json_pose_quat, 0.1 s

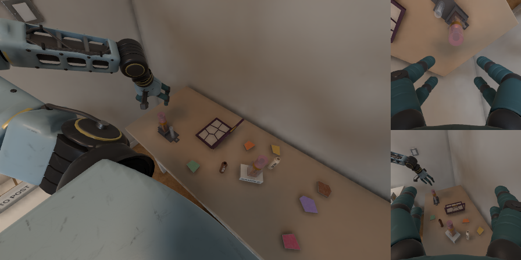R 447 -173 473, 25 95 -17, 96 -27 -11, 112, tips 19 -66 131, 19 66 131, -19 66 131, -19 -66 131. L 333 457 228, 29 24 -93, -64 77 0, 61, tips 19 38 131, 19 -38 131, -19 -38 131, -19 39 131. Base. Camera 107 49 621, 44 39 -81, 66 -75 0
{"right": {"position": [0.447, -0.173, 0.473], "rotation": [0.423, -0.632, -0.432, -0.485], "gripper": 0.112, "thumb": [0.019, -0.066, 0.131], "index": [0.019, 0.066, 0.131], "middle": [-0.019, 0.066, 0.131], "ring": [-0.019, -0.066, 0.131]}, "left": {"position": [0.333, 0.457, 0.228], "rotation": [0.182, -0.334, 0.922, 0.066], "gripper": 0.061, "thumb": [0.019, 0.038, 0.131], "index": [0.019, -0.038, 0.131], "middle": [-0.019, -0.038, 0.131], "ring": [-0.019, 0.039, 0.131]}, "base": [0.000, 0.000, 0.000]}

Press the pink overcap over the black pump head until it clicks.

{"done": true}
